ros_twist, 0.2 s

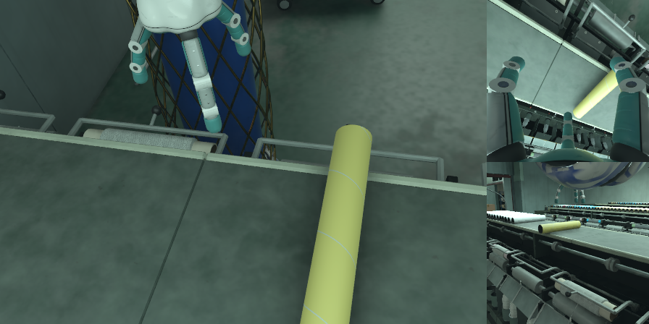R 663 358 1404, 0 0 -100, 0 100 0, 140, tips 0 -79 148, 67 39 148, -67 39 148. Camera 1060 564 1767, -59 -25 -77, -25 96 -12

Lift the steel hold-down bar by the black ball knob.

twist: {linear: {x: -0.116, y: 0.106, z: -0.083}, angular: {x: 0.02, y: -0.10, z: 0.18}}
gripper: {position: 0.129}
thumb: {thumb_x: 0.000, thumb_y: 0.014, thumb_z: 0.004}
index: {index_x: -0.021, index_y: -0.013, index_z: 0.007}
middle: {middle_x: 0.021, middle_y: -0.013, middle_z: 0.007}
